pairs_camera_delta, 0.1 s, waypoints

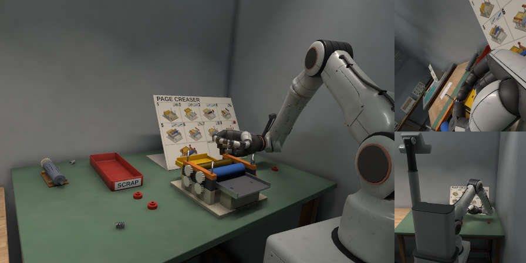R 100 43 823, -36 16 -92, -93 -15 34, 0, tips 25 52 154, 27 79 156, 9 64 89, -14 62 80, -32 59 72. Base. Camera 335, 8 -98 -20

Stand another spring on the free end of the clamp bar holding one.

position x=-1 y=+8 z=+1 rotation rx=+0.1 ry=+0.7 rz=+0.3 grip=+1 thumb thumb_x=+0 thumb_y=+3 thumb_z=-2 index index_x=+1 index_y=-4 index_z=-2 middle middle_x=+0 middle_y=-1 middle_z=+1 ring ring_x=+0 ring_y=+0 ring_z=+0 little little_x=+1 little_y=+0 little_z=+1 | base forward=+0 left=+0 turn_left=+0.0
